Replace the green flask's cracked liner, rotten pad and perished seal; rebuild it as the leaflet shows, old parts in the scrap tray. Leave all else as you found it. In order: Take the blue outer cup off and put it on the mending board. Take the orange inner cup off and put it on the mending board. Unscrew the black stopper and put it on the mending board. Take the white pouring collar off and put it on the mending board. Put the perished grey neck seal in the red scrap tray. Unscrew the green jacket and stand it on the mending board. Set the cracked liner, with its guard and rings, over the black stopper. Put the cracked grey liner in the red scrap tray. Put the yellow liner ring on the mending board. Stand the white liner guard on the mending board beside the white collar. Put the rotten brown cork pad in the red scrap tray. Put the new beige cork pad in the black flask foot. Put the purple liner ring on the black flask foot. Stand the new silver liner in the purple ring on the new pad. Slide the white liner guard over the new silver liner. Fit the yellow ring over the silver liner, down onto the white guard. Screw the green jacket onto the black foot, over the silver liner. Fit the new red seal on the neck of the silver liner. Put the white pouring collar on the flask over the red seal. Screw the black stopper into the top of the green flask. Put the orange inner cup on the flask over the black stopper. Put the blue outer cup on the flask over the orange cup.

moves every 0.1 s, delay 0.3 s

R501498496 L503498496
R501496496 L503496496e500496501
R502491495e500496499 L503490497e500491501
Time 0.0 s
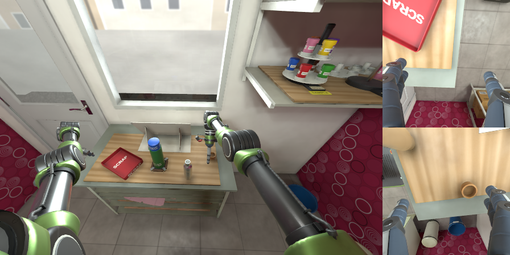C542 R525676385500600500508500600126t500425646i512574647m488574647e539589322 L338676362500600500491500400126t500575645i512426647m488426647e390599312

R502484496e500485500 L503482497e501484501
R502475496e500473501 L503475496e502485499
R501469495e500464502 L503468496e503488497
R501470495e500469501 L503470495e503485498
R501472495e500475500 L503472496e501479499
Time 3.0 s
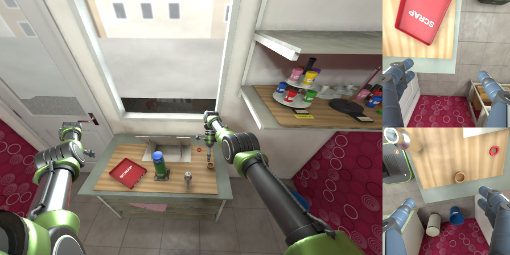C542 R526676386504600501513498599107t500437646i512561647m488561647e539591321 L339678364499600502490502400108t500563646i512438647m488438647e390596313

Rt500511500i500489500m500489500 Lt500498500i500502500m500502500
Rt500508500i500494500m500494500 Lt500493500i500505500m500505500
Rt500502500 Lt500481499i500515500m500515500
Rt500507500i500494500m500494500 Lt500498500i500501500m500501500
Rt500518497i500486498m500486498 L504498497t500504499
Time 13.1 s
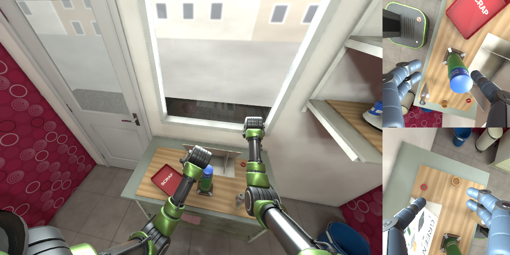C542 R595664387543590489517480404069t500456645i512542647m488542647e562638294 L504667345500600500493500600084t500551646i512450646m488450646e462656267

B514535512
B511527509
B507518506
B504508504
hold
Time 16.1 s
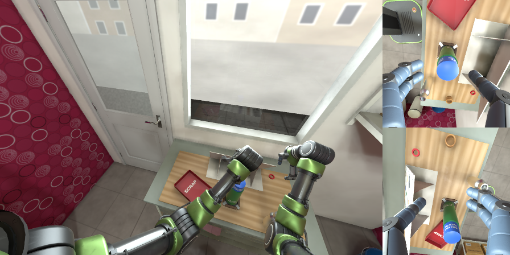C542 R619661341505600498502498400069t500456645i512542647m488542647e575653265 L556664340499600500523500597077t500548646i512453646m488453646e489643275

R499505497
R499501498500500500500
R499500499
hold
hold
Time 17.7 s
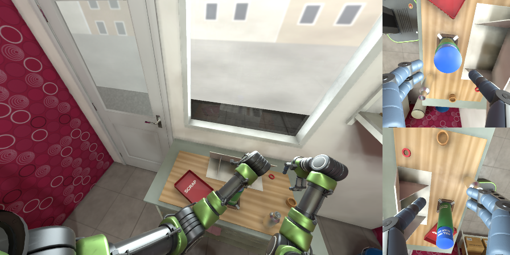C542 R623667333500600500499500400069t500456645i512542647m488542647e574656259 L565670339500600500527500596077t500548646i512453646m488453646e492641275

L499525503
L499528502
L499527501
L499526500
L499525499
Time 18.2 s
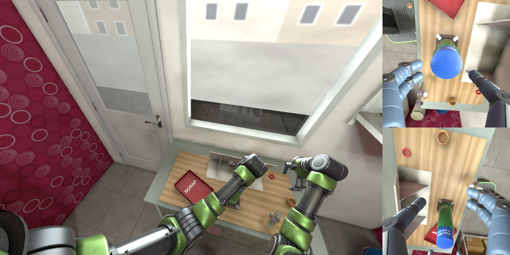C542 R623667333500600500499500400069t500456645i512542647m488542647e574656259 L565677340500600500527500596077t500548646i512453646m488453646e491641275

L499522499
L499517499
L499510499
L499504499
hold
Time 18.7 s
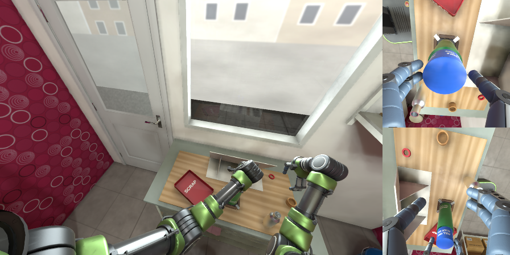C542 R623667333500600500499500400069t500456645i512542647m488542647e574656259 L565688341500600500527500596077t500548646i512453646m488453646e489643274

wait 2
Lt500496500i500504500m500504500
Lt500495500i500505500m500505500
Li500505500m500505500
Lt500495500i500505500m500505500
Lt500495500i500505500m500505500
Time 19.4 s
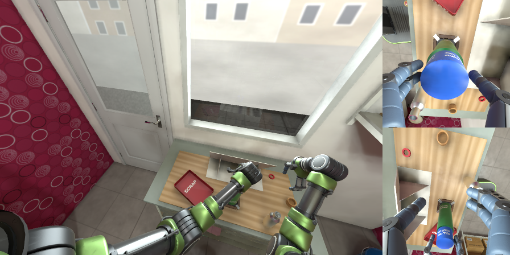C542 R623667333500600500499500400069t500456645i512542647m488542647e574656259 L565690341500600500527500596077t500547646i512454646m488454646e489643274

Lt500495500i500505500m500505500
Lt500495500i500501500m500500501
Lt500493499i500505500m500505500
Lt500480496i500516498m500516498
Lt500468490i500527494m500527494
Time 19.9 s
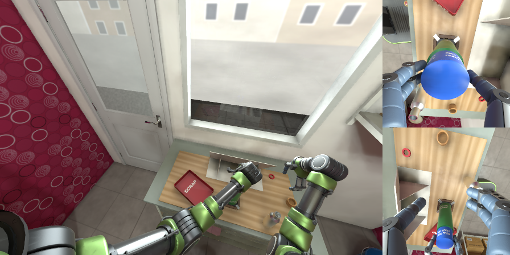C542 R623667333500600500499500400069t500456645i512542647m488542647e574656259 L565690341500600500527500596064t500541646i512460647m488460647e489643274

L499496499t500466489i500529493m500529493
L499492499t500465489i500530493m500531493
L499489499t500466489
L498489499
L498489499
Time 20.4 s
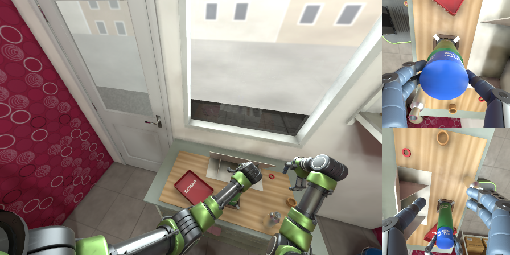C542 R623667333500600500499500400069t500456645i512542647m488542647e574656259 L565690341500600500527500596059t500537645i512461646m488460647e489643274

L498490499
hold
hold
L499498498
hold
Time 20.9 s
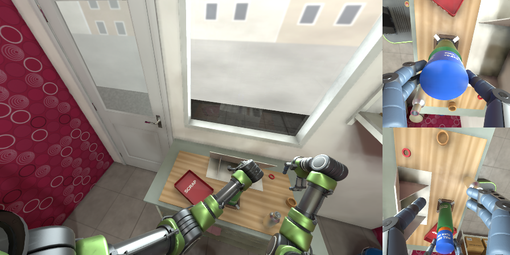C542 R623667333500600500499500400069t500456645i512542647m488542647e574656259 L565686341500600500527500596059t500537645i512461646m488460647e489643274

hold
L499499499
L499495499
L499489499
R497496499 L499479499
R494490500500499500500 L498469499
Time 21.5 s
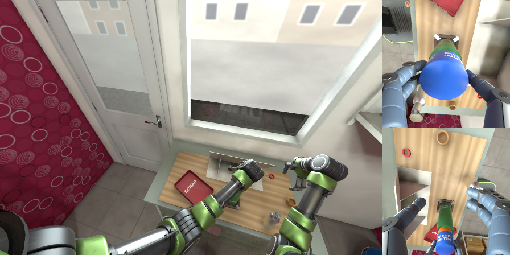C542 R623667333500600500499500400069t500456645i512542647m488542647e574656259 L565685340500600500527500596059t500537645i512461646m488460647e489642274

R485486501500497500500 L495465497
R471485502500494500500 L489468495500501500500
R456490504500491500500 L479478490
R442497506500487500500 L466490484500502500500
R434505507500484500500 L456502478
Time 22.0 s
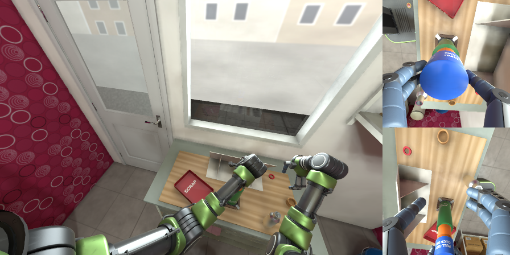C542 R620664334500600500501500400069t500456645i512542647m488542647e574655259 L564675340500600500527500596059t500537645i512461646m488460647e490641275

R430510507500482500500 L449512475500502500500
R430514507500482501500 L450523475499503501500
R432517507500481501500 L455535478499503501500
R434521507500482501500 L464546483499504501500
R437525507501483501500 L473556487500504500500
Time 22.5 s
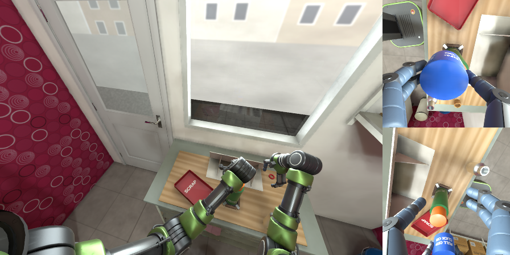C542 R595665337501600500522499402069t500456645i512542647m488542647e566658257 L549674333501600500530500595059t500537645i512461646m488460647e481649269

R446530505501486501500 L482561491500504500500
R459532504501490500500 L488564494500503500500
R474534502500494500500 L493565496500503500500
R487534501 L497566497500503500500
R496531499 L499566498500503500500
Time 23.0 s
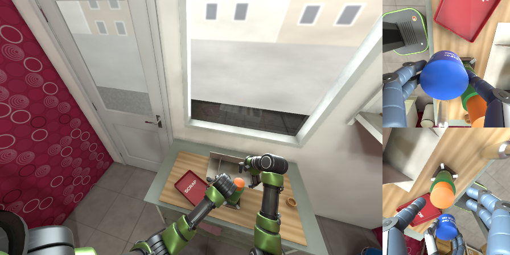C542 R570676340500600500545500411069t500456645i512542647m488542647e558660252 L536695327500600499535501594059t500537645i512461646m488460647e465658259

R499524499 L499565499500503499500
R500516499 L499560499500503499500
R499508499 L499551499
L499539499
L499527499
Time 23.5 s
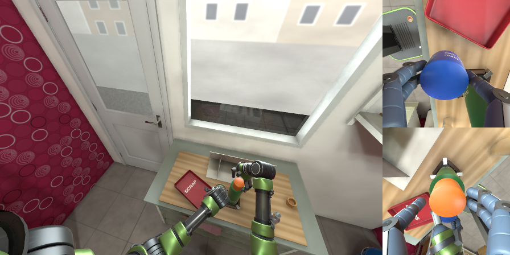C542 R565689341500600499548499413069t500456645i512542647m488542647e555661246 L535724327499600499539501592059t500537645i512461646m488460647e462659257

L499518499
L499512499
L499508499
hold
hold
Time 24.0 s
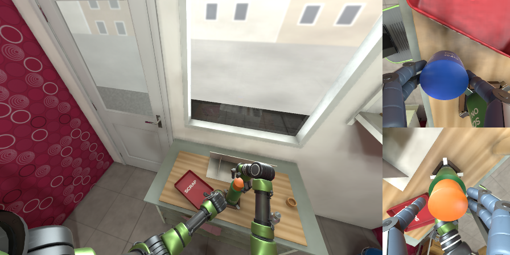C542 R565690341500600500548500412069t500456645i512542647m488542647e555662245 L535739327500600499540501591059t500537645i512461646m488460647e464658259

hold
L499502499
L499503499
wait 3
L499499499
hold
hold
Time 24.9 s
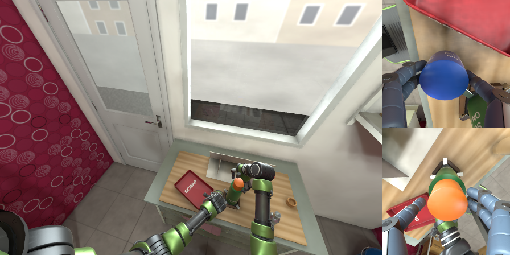C542 R565690341500600500548500412069t500456645i512542647m488542647e555662246 L536740327500600499540501591059t500537645i512461646m488460647e464658260

hold
hold
hold
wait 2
R499499499500499500500t500505500i500495500m500495500 L499501499t500476494i500522496m500522495
L499503499t500493499i500507499m500507499
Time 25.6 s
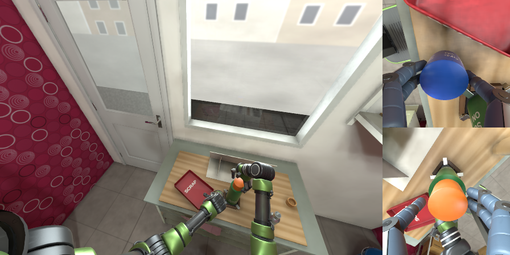C542 R565690341500600500548500412069t500456645i512542647m488542647e555662245 L535740327500600499540501591059t500537645i512461646m488460647e464658259

Rt500505500i500495500m500495500 Lt500501500i500499500m500499500
Rt500505500i500495500m500495500 Lt500502500i500498500m500498500
Rt500505500i500495500m500495500 L498497499t500503500i500497500m500497500
Rt500505500i500495500m500495500 L499489499t500504500i500496500m500496500
R499496499t500505500i500495500m500495500 L499477499t500510500i500491500m500491500
R499492499t500503500i500498500m500498500 L499470499t500508500i500494500m500494500
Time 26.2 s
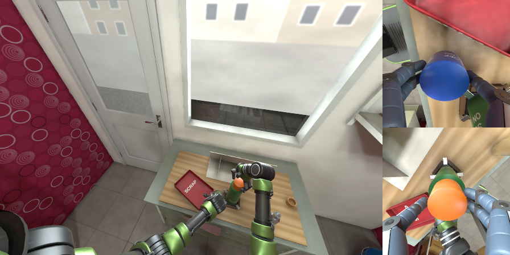C542 R565690341500600500549500413057t500462646i512537647m488536647e555662246 L535741327500600499540501591064t500540645i512459646m488458646e464658259

R499486499t500508498i500494499m500494499 L499472499t500506501i500497500m500497500
R499483499t500513497i500490498m500490498 L499478499
R499482499t500514497 L499486499
R499484499i500488498m500488498
hold
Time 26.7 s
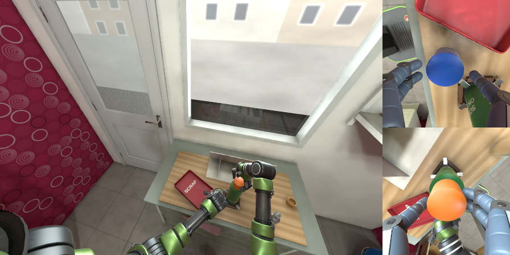C542 R565688341500600500549500413053t500465645i512535647m488534647e555661246 L535731327500600499540501591080t500549645i512452646m488452647e462659258

R499494499
hold
hold
hold
hold
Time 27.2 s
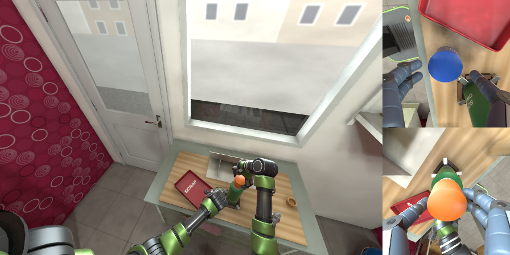C542 R565683341500600500549500413051t500466645i512534647m488534647e556661248 L535729327500600499540501591080t500549646i512452646m488452647e462659257

hold
R500500499 L500500499
L501500500
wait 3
R499492499 L499492499500501500500t500496500i500505500m500504500
R499484499 L499483499t500488500i500512500m500512500
R500470499500502500500 L499468499500503500500i500512500m500512500
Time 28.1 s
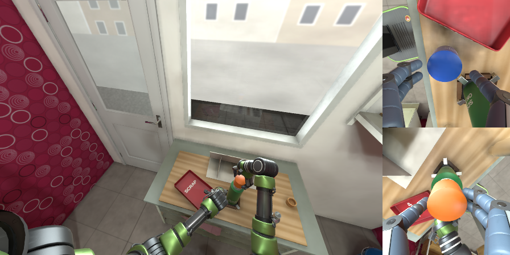C542 R565683341500600500549500413051t500466645i512534647m488534647e556661248 L536729327500600499540501591080t500549646i512452646m488452647e462659257

R503462497500503500500 L499455499500504500500t500488500i500512500m500512500
R509462495500504500500 L499443499499506501500t500499500i500501500m500501500
R516470493500504500500 L500437499499507501500t500494499i500505500m500504500
R526486490500505500500 L503433501499509501500t500495500i500505500m500505500
R535500487500507500500 L507433503499510501500t500494499i500504500m500505500
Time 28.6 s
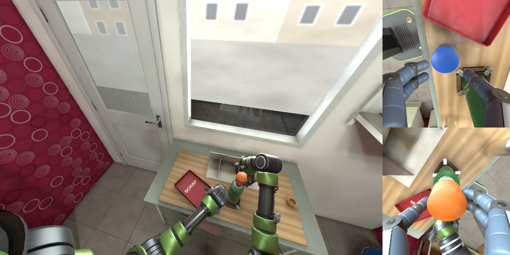C542 R566673341500600500547500412051t500466645i512534647m488534647e557660251 L536718327500600499544501590055t500537646i512465646m488464647e461659257

R543516484500509500500 L515436507499510501500t500498500m500503500
R547528483500511500500 L523441510499510501500t500497500i500503500m500503500
R549537484500512499500 L533452514499509501500t500492499i500507499m500506499
R549540487500513499500 L541464518499509501500t500498500i500502500m500502500
R549542490500514499500 L548477522499508501500t500502500i500499500m500499500
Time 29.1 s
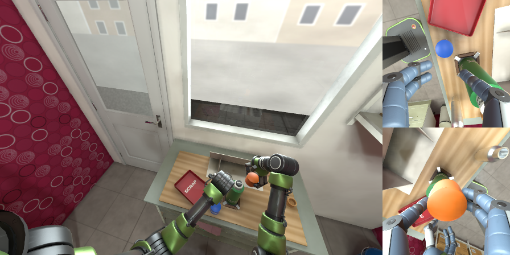C542 R580671336500600500538500408051t500466645i512534647m488534647e560660252 L539690328498600498555503583046t500532645i512468647m488468647e465658260

R549542494500515499500 L551488524499507500500
R549543499500515499500 L545499521499506500500m500499500
R548543504500515499500 L536509516
R547542509500515499500 L522518509500503499500
R546541513500515499500 L510522504
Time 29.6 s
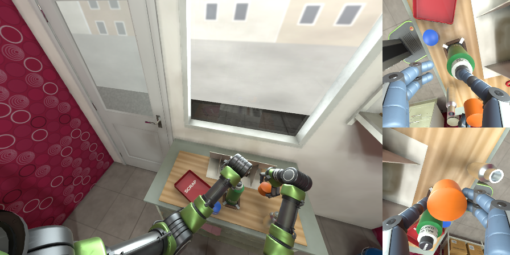C542 R601689332499600500519500402051t500466645i512534647m488534647e560661245 L558678337496600496565505576044t500531645i512470646m488470646e482648273

R545541518500515499500 L502522501
R544541522500514499500 L499518499
R543542524500513499500 L498511499
R542543524500513499500 L499505499
R539545523501512499500
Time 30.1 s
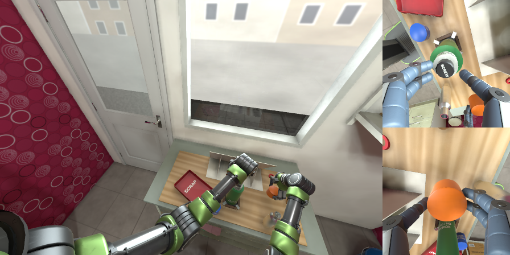C542 R621708337499600499497499400051t500466645i512534647m488534647e566659251 L566686341496600496568505573044t500531645i512470646m488470646e488642277

R535546521501510499500
R526544516501507499500
R516539510500505499500
R506529505
R501520502501502499500
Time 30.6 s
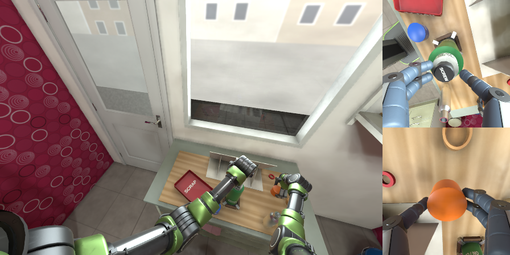C542 R639728346499600499480498402051t500466645i512534647m488534647e579653264 L566688340497600496568505574044t500531645i512470646m488470646e487643277

R499513500
R499509499
R499505499
hold
hold
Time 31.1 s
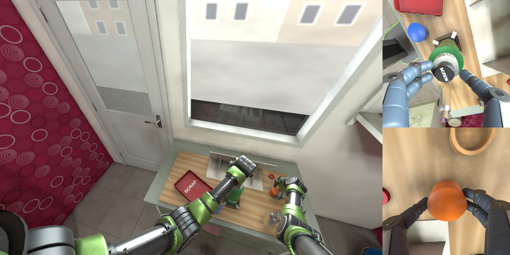C542 R642739348500600499476499403051t500466645i512534647m488534647e586646272 L565688340497600496568505574044t500531645i512470646m488470646e487643276

hold
R499499499
hold
hold
hold
hold
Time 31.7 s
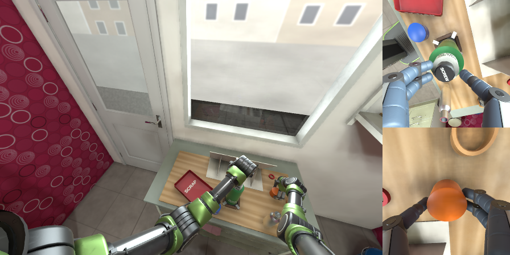C542 R642739349500600499476499403051t500466645i512534647m488534647e587646273 L566688341497600496568505574044t500531645i512470646m488470646e488643277

R499498499
R499498499
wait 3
R497500498t500507499i500494499m500494499 Lt500493500i500507500m500507500
R496502498t500501500i500499500m500499500 Lt500499500i500501500m500501500
Rt500499500i500501500m500501500 Lt500491498i500507499m500507499
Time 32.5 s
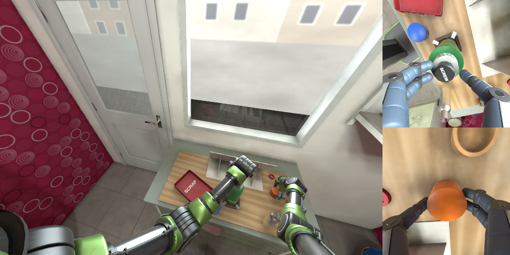C542 R642739349500600499476499403051t500466645i512534647m488534647e587646273 L565688340497600496568505574044t500531645i512470646m488470646e487643277

Rt500498500i500503500m500503500 Lt500496500i500505500m500505500
R498496499t500497500i500504500m500504500 Li500504500
R499489499t500493500i500507500m500508500 L499499499500499500500t500498501i500504500m500504500
R499480499t500492500i500507500 L499499499500493500500t500497501i500499500m500499500
R499475498t500494500i500505500 L498499499500486500500t500495499i500504499m500505499
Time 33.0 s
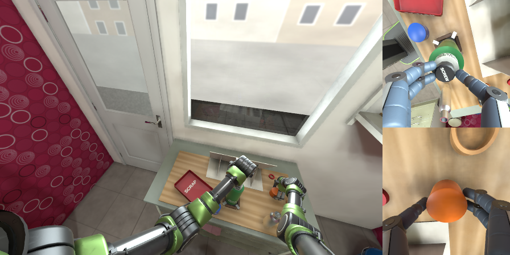C542 R642740349500600499476499403056t500463645i512536647m488536647e587646273 L566688340497600496568505574031t500524644i512476646m488476646e487643277

R499475499 L498499499500475500500t500487495i500511497m500512497
R498480498 L498499499500465500500t500480491i500518494m500519494
L498499499500454500500t500480491
R499494499 L498498499500445500500t500479491i500517494m500519493
L498498499500437500500t500480492
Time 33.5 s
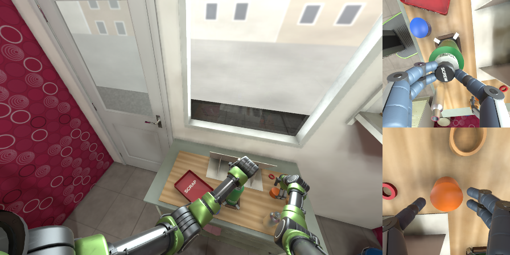C542 R642732348500600499476499403070t500456645i512543647m488543647e584649269 L565688340497600495552506585027t500522645i512478646m488478646e488642276

L499498499501432501500
L499498499501430501500
L498498499501430501500
L498498498501432500500
L498498498500435500500
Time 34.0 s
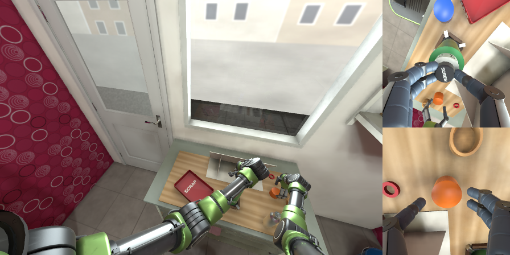C542 R642730348500600499476499403070t500456645i512543647m488543647e583649268 L565688340502600494470506595025t500520644i512479646m488478646e496636278

L498498499500443501500
L498498499499451501500
L498498499500462500500
R499499499 L498498498500472500500e516450519
L498498498500483499500e513461514
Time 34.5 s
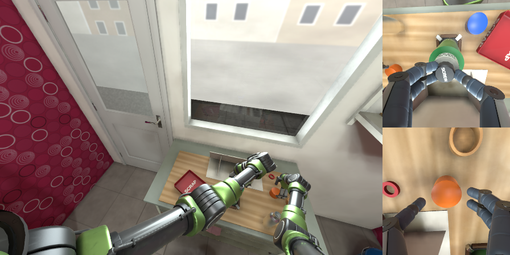C542 R642730349500600499476499403070t500456645i512543647m488543647e583649269 L565688340505600499405505532025t500521644i512479646m488479646e507619286

hold
L498498498
hold
hold
L497498498500500500500
